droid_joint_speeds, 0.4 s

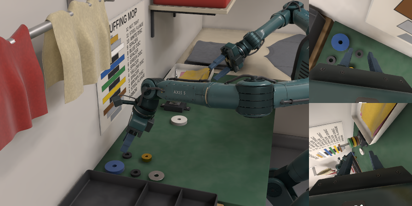R joints 104 69 -115 133 -135 21 -44, 448 -122 113, 59 66 -46, -31 -35 -89, 50. L joints 102 49 -113 74 85 -58 -139, 633 371 48, 42 9 -90, 21 -98 0, 45. Torso joints 276. Base. Camera 229 1330 700, 28 -85 -44, -95 -30 -1

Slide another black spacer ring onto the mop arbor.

[0.00, 0.00, 0.00, 0.00, 0.00, 0.00, 0.00, 0.54, -0.06, 0.00, 0.00, -0.01, -0.03, 0.05, 0.02, 0.62, 0.000, 0.000, 0.000, 0.000]
